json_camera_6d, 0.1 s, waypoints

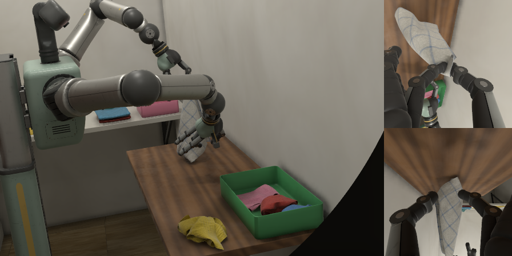R 51 51 1841, -6 55 83, -95 23 -22, 32, tips 0 -26 145, 23 103 129, 0 24 147, -23 102 129. L -23 -166 1997, 58 78 24, 78 -62 13, 0, tips 0 7 145, 23 -78 145, 0 -7 149, -23 -88 141. Base. Camera 686, -9 -96 -27
{"right": {"position": [0.051, 0.051, 1.841], "rotation": [0.311, 0.802, -0.510, -0.948, 0.226, -0.224], "gripper": 0.032, "thumb": [0.000, -0.026, 0.145], "index": [0.023, 0.103, 0.129], "middle": [0.000, 0.024, 0.147], "ring": [-0.023, 0.102, 0.129]}, "left": {"position": [-0.023, -0.166, 1.997], "rotation": [-0.253, -0.111, 0.961, 0.776, -0.617, 0.133], "gripper": 0.000, "thumb": [0.000, 0.007, 0.145], "index": [0.023, -0.078, 0.145], "middle": [0.000, -0.007, 0.149], "ring": [-0.023, -0.088, 0.141]}, "base": [0.000, 0.000, 0.000]}

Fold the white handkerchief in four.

{"right": {"position": [0.062, 0.043, 1.843], "rotation": [0.275, 0.886, -0.374, -0.951, 0.192, -0.243], "gripper": 0.032, "thumb": [0.000, -0.026, 0.145], "index": [0.023, 0.102, 0.130], "middle": [0.000, 0.024, 0.147], "ring": [-0.023, 0.103, 0.129]}, "left": {"position": [-0.018, -0.206, 1.986], "rotation": [-0.257, -0.128, 0.958, 0.746, -0.656, 0.113], "gripper": 0.000, "thumb": [0.000, -0.002, 0.141], "index": [0.023, -0.078, 0.145], "middle": [0.000, 0.011, 0.140], "ring": [-0.023, -0.089, 0.140]}, "base": [0.000, 0.000, 0.000]}
